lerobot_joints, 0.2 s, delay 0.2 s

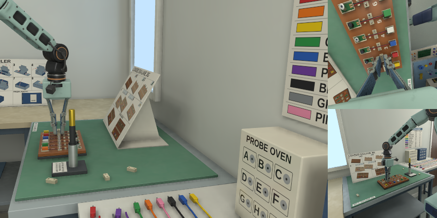R joints -4 17 29 112 -6 51 -55, 406 226 58, 0 8 -100, -100 0 0, 11. Torso joints 256. Base. Camera 396 -974 374, 33 92 -20, 94 -33 3
{"j1.pos": -3.8, "j2.pos": 16.8, "j3.pos": 28.8, "j4.pos": 111.6, "j5.pos": -5.6, "j6.pos": 51.4, "j7.pos": -55.2, "grip.pos": 8, "t1.pos": 255.6, "forward.pos": 0.0, "left.pos": 0.0, "turn_left.pos": 0.0}

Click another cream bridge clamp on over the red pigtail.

{"j1.pos": -3.8, "j2.pos": 16.8, "j3.pos": 28.8, "j4.pos": 111.7, "j5.pos": -5.6, "j6.pos": 51.3, "j7.pos": -55.2, "grip.pos": 17, "t1.pos": 255.8, "forward.pos": 0.0, "left.pos": 0.0, "turn_left.pos": 0.0}
